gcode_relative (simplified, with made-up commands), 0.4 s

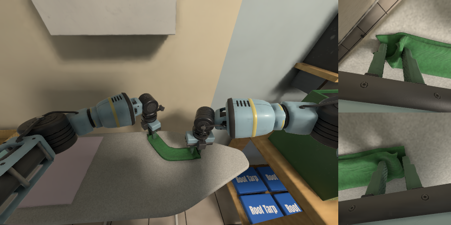R 462 -115 902, 0 1 -100, 11 -99 -1, 28. L 551 106 901, 0 1 -100, -76 -64 0, 28. Base. Head 2 40. Camera 161 3 1391, 76 2 -65, 3 -100 0

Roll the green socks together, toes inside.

T1 G91 G1 X3.5 Y-27.9 Z17.0 A0.0 B0.0 C0.0 S35.8
T2 G91 G1 X11.6 Y10.1 Z-3.1 A-1.3 B1.3 C-0.1 S55.6
